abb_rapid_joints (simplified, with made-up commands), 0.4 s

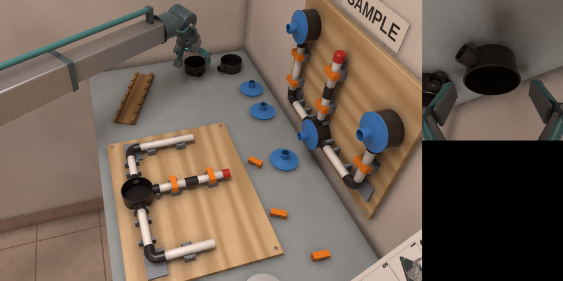R joints -34 85 284 284 9 -62 -23, 955 654 897, 25 34 -91, -81 58 0, 96. Torso joints 696. Base. Camera 682 -455 1662, 20 66 -72, 96 -28 1
MoveAbsJ [-34.2,85.4,284.2,284.5,9.3,-62.1,-22.8], v10, fine, tool0;
g_MoveTo 95.9;
Set_torso [696.4];
Set_base [0.0,0.0,0.0];

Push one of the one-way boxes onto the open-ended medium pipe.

MoveAbsJ [-34.2,84.2,284.7,284.9,9.4,-60.9,-22.9], v60, fine, tool0;
